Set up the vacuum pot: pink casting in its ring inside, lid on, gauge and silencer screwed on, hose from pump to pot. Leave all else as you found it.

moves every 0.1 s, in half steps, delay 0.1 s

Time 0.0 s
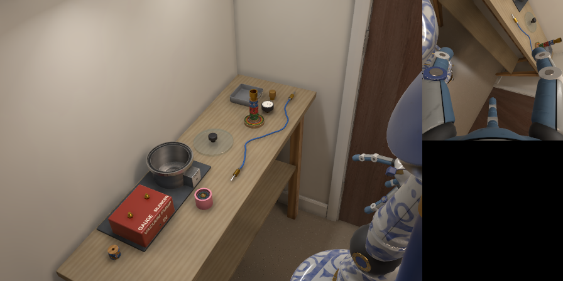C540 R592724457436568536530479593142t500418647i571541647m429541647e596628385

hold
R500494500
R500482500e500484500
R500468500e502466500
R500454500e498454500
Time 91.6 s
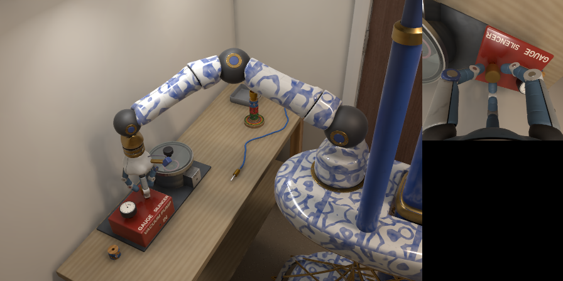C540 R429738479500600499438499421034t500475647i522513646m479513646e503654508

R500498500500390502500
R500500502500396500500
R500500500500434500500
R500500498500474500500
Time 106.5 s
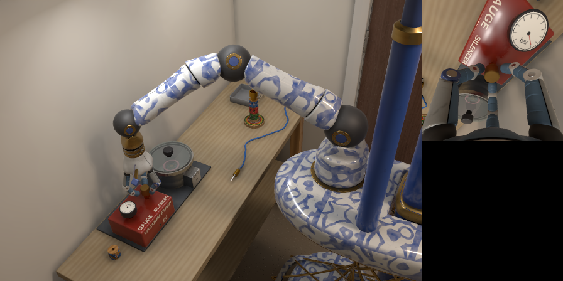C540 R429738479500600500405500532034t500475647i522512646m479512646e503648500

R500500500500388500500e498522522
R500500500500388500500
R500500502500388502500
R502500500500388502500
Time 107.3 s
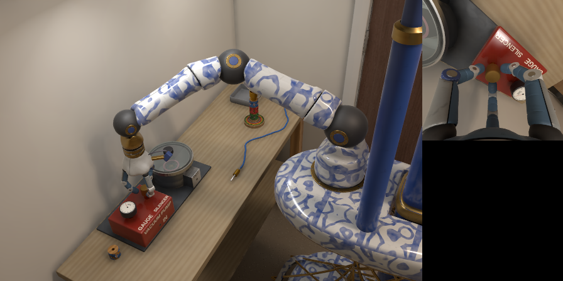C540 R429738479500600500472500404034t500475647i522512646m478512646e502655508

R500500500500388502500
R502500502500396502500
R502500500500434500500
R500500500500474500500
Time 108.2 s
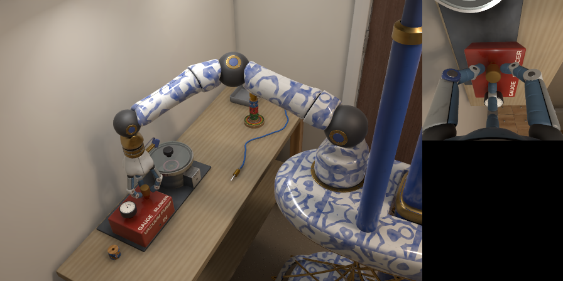C540 R429738478500600500549500413032t500476647i521512646m479512646e502659511

Rt500505500i496498500m503498500
Rt500505500i500500501m503498500
Rt500500499i501500500m503498501
Rt500499500m504498501
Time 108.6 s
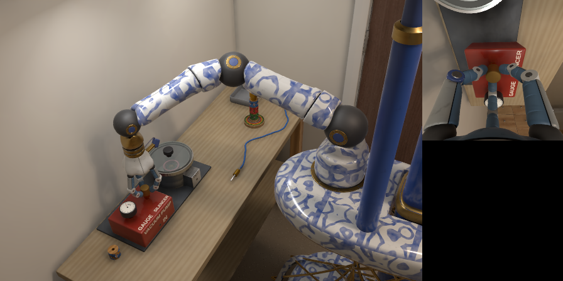C540 R429738479500600500549500413025t500481647i519511647m482510647e502659511

Rt500506498i493496497m504498498
Rt500512496i486492494m511494494
Rt500514494i484491493m513493492
R500498500500502500500t500514493i484490491m515492491
R500498500500514500500
R502498500500534500500i484489491m515491491
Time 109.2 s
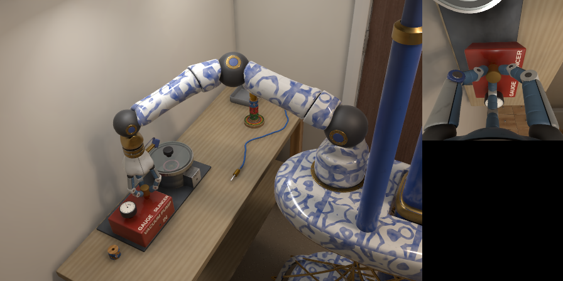C540 R429738479500600500548500412022t500483646i518510646m484509646e502659511

R502498498500562500500t500514494i483489491e500492496
R500498498500584500500m515490491
R500498498500602498500t500516492i480488489m517489489
R500498498500612498500t500518491i478487487m519488488e501484486
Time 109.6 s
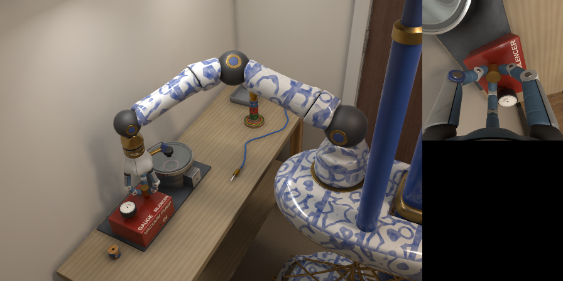C540 R429738479500600500502500400021t500482647i518510646m484509646e502657510

R500498498498616500500t500519490i478487487m520488487
R500498498498616500500
R500498498500616500500e502482484
R498498498500616498500
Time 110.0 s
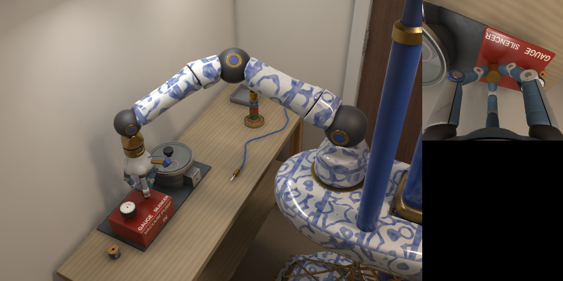C540 R429738479500600500428500431021t500482646i518509646m484509646e503653507

R498498498500616500500
R498498498500618500500
R498498498500618500500e502484484
R496498498498616500500
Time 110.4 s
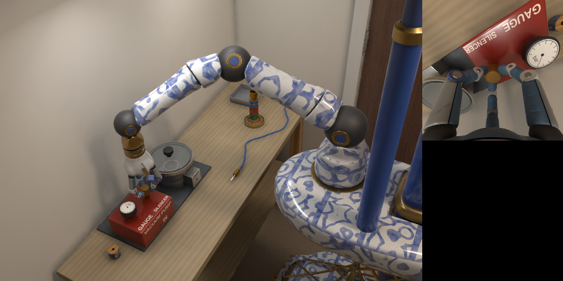C540 R430739479500600500400500507021t500482647i517509646m484508646e503649502

R496498500498616500500
R496496500500616500500
R496498500500616500500
R496498500500618500500e500486478
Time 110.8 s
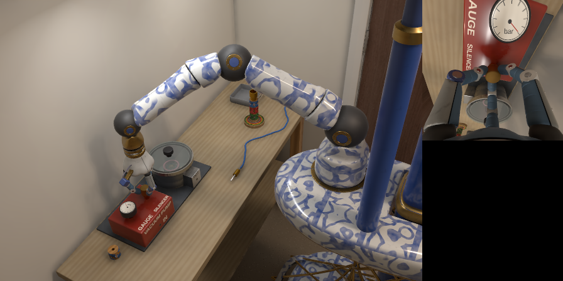C540 R430739479501600500438501578021t500482647i517509646m484508646e503646498

R496496500500618500500
R496496500500614500500
R496496502500596500500
R496496502500576500500
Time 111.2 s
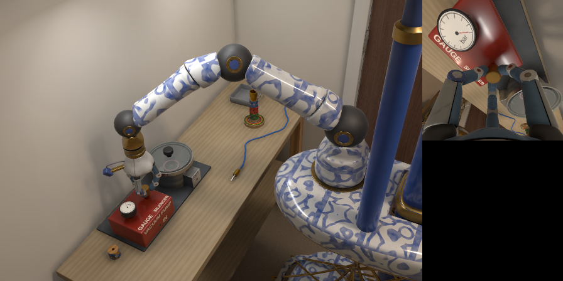C540 R430739478500600499515501599021t500482646i517509646m484509646e503643493

R496496502500566500500e497498488
R498498502500560500500m518484487
R498498502500546500500t500518491i477491488m517482487
R498496502502532500500i476494488m516480487
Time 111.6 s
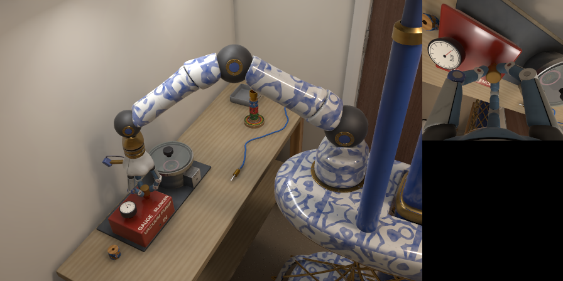C540 R430739478500600499556501583021t500483646i519505646m487513646e503642490

R498496502502524500500m515478487
R500500500500494500500i475495488
Ri475496488m514477487
Ri475497488m514476486
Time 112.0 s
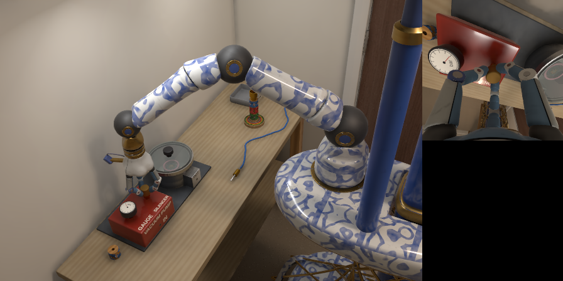C540 R429739478500600499561501579021t500483646i518505646m486513646e503642489

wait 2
Rt500512495i485495493m512485492
Rt500503499i496499499m503496499
Rt500499500i500501500m499500500
Rt500499500i501501500m499500500
Rt500498499i501501499m498500499
Rt500498500i501501500m498500500
Rt500492500i505505500m493502500
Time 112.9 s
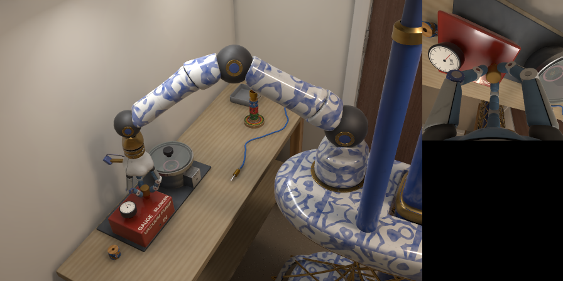C540 R429738478500600499561500580026t500481647i520507646m484514646e503642489

Rt500491500i506508500m491502500
Ri504506500m493501500
Rt500497500m497499500
R502494502
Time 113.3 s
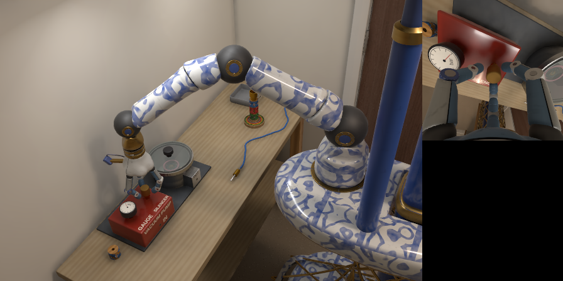C540 R430739478500600499561500579041t500472646i525513646m476516646e503642489

R508476505i500501500
R521462512500498502500
R547460529500494504500
R572468546501482508500
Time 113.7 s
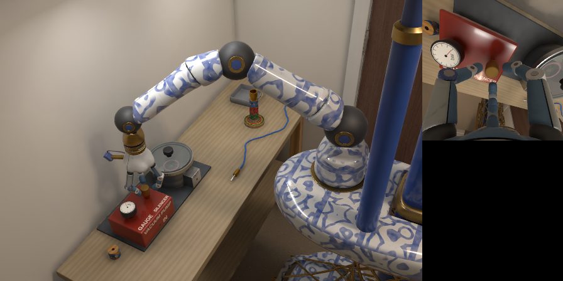C540 R431735479499600500560501580042t500471646i525514646m475515646e505638490

R589480555502460518500
R597492558503440526500e604422549
R600498561507428529500e608434549
R600500561509420527500e606450549
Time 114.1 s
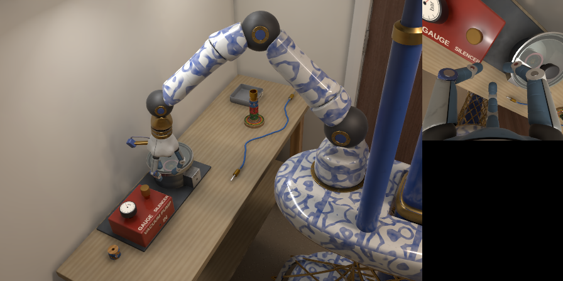C540 R448730490487599499537506593042t500471647i525514646m475515646e523622497

R600506561510418521500e601468557
R598514560510418517500e593488570
R596526560511418515500
R592538560509418513500
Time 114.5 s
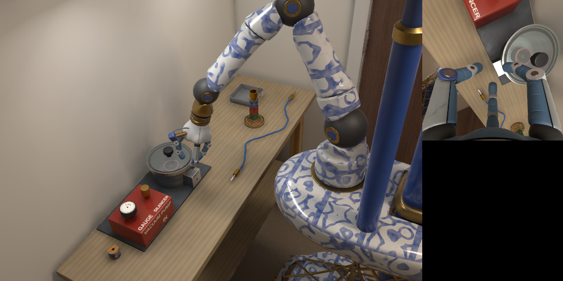C540 R465731500473596495487502599042t500471646i525514646m475515646e544615509

R587552557505418509500
R579560554502420504500
R571566550500430502500
R564568543500444502500
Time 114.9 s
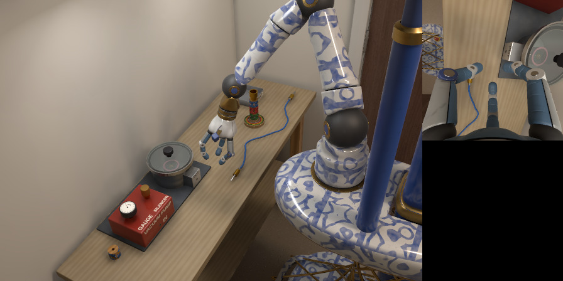C540 R486741513472594481429494570042t500471646i525514646m475515646e560624530

R553564534500466500500e536566560
R540554526500484500500e522548538
R524540517e506528521
R513528507500498498500e495512508
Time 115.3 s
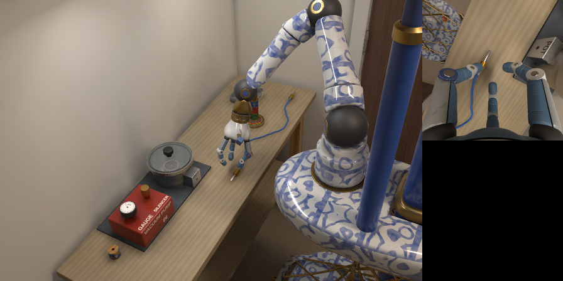C540 R497754520477594473413493548042t500471646i525514646m475515646e569638544

R506514503500500498500
hold
hold
hold
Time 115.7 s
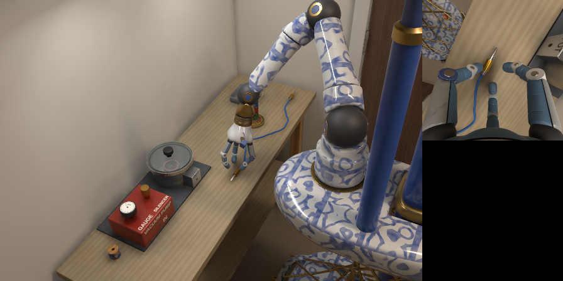C540 R499758521478594472412493547042t500471646i525514646m475515646e569640545

Rt500493500i495497501m505497501
hold
Ri495497501m505497501
Ri495497501m505497501
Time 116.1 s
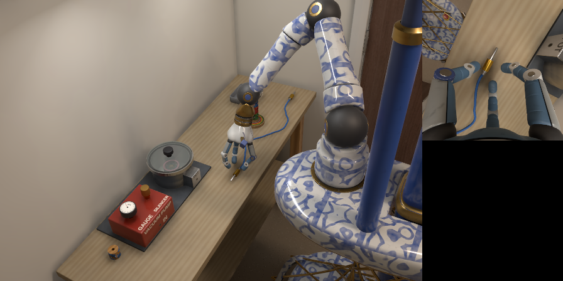C540 R499758521478594473412494548040t500465647i522512647m479512647e568640545

Ri495497501m505497501
Ri495497501m505497501
Ri495497500m505497500
Ri494497499m506496499
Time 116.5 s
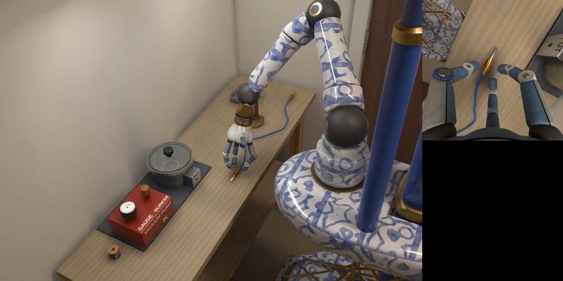C540 R499758521478594473412494548033t500464647i517509649m484509648e568640545

Ri493496499m507496499
Ri493496498m506496498
Rm504497499
hold
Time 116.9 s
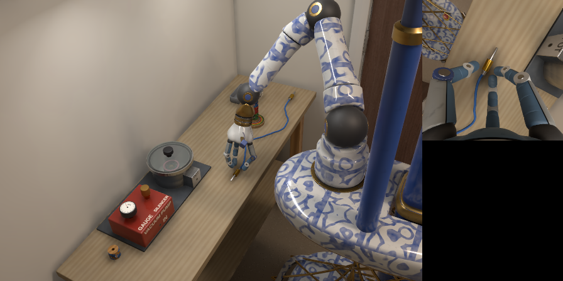C540 R499758521478594473412494548021t500464646i509505647m492505647e568640545

hold
R500502500500502500500
R498506502
R496508504500502498500
R496508504500504498500
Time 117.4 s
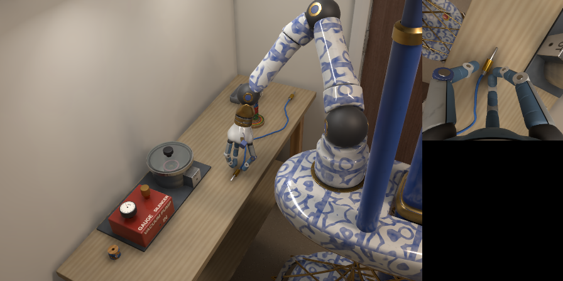C540 R499758521478594473413494548019t500464646i508504647m493504647e568640545

R498508502
R500508500500504500500
R500508500
R500508500
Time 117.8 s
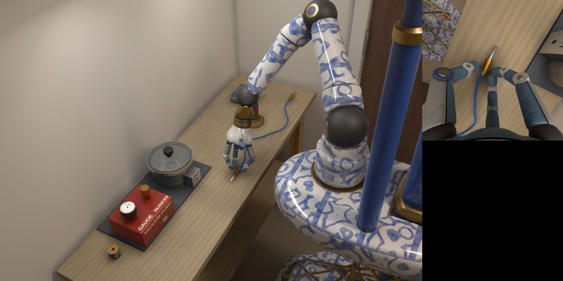C540 R498760521478594473414494550019t500464646i508504647m493504647e566641545

R500510500
R500510500
R500508502
R500506502
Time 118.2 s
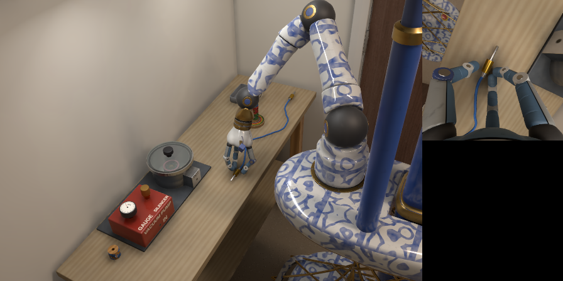C540 R498762521478594473414494551019t500464646i508504647m493504647e565642546

R500506500
hold
R500504498
R500504500
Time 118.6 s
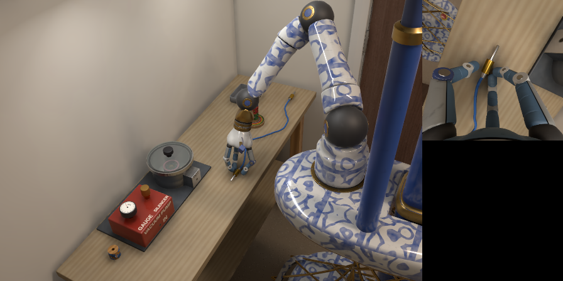C540 R498763521478594473414494551019t500464646i508504647m493504647e564642546

R500506500
R500500500
Rt500500501m501501500
Rt500501501
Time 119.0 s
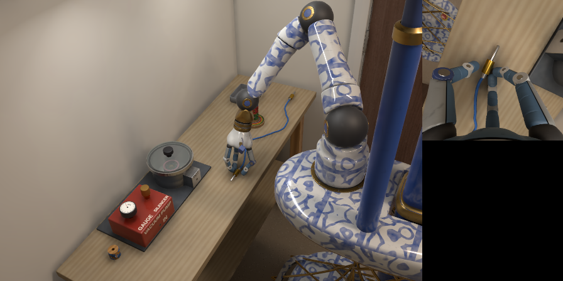C540 R498764521478594473414495551019t500464646i508504647m493504647e564642546

hold
Rt500501500
Rt500501499
Rt500506500i496498500m504497500
hold
Rt500505500
Rt500506500
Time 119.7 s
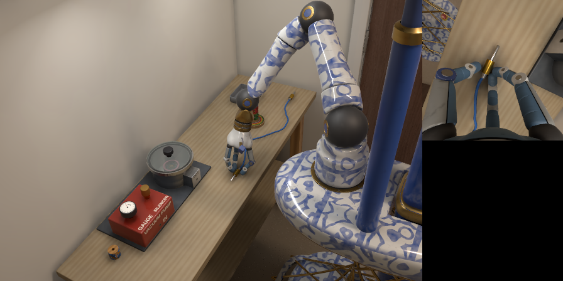C540 R498764521478594473414495551014t500469647i507503648m494503648e564642546

Rt500506500m502499499
Rt500506500
Rt500504498i492497496m507496496
Rt500511495i482491489m517490489
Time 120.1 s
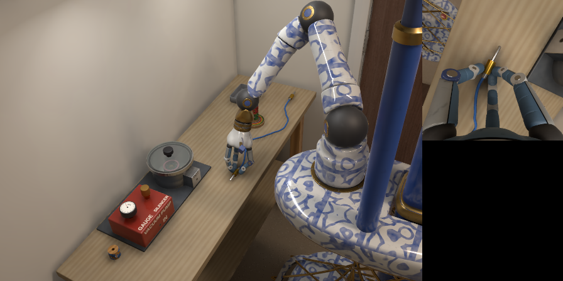C540 R498764521478594473414494551011t500474647i507503648m494503648e564642546

Rt500519491i474486480m526485480
Rt500516493i477488483m523487483
Rt500514494i479490485m521489484
hold
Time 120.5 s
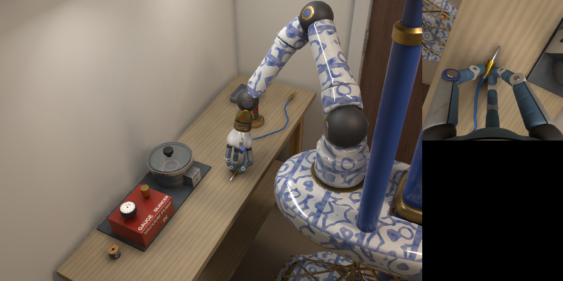C540 R498764521478594473414494551007t500476646i506501647m495502647e564642546

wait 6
R498490498
R495474493
R486456484
R473444471
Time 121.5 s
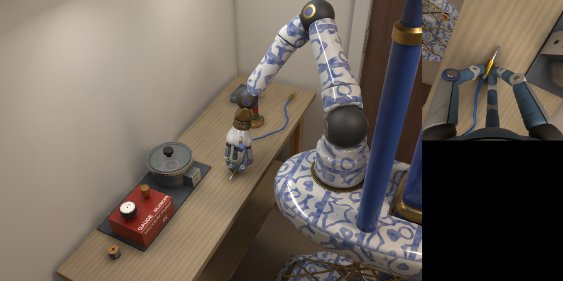C540 R498760521478594473414494551007t500476646i506501647m495502647e564641545

R460446456
R452456443t500516493i477489483m523487482
R448470436t500518492i474487480m526486480
R447482432t500520490i472486477m528485476e444488474
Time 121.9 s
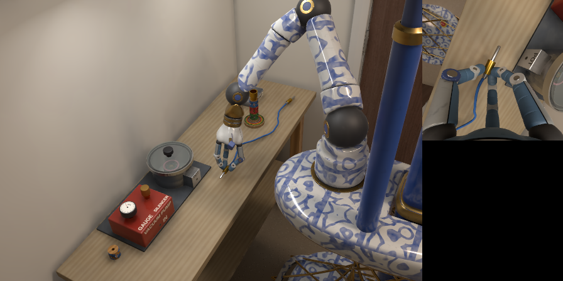C540 R489750511478594474414494551007t500476646i506501647m495502647e560634539

R449490428
R451496425498500500500t500515494i478490484m522488483
R453498425498506500500t500513495i479490486m521489485
R457500427498520498500i479490485
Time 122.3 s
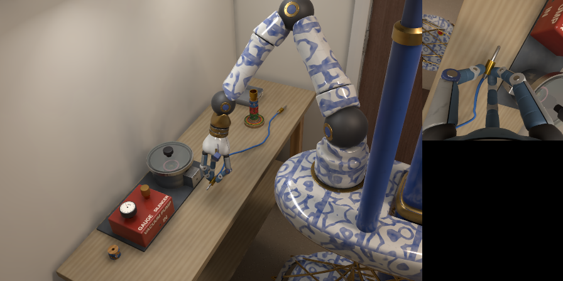C540 R480749498479594473414495551007t500476646i506501647m496502647e547631533

R467500434496534496500t500516493i477489483m523487482
R480502444494548495500t500518492i474488480m526486479
R487504454492556495500t500520490i472486477m528485476
R488504457492560495500
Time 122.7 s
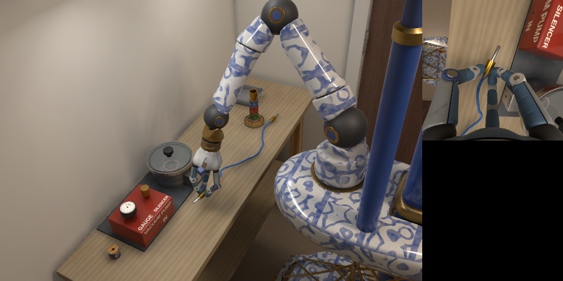C540 R472749483475594477431499572007t500476646i506501647m495502647e534626519

R486504456492562495500
R484504456492562497500t500519491
R486506456490560499500
R484508456488560499500
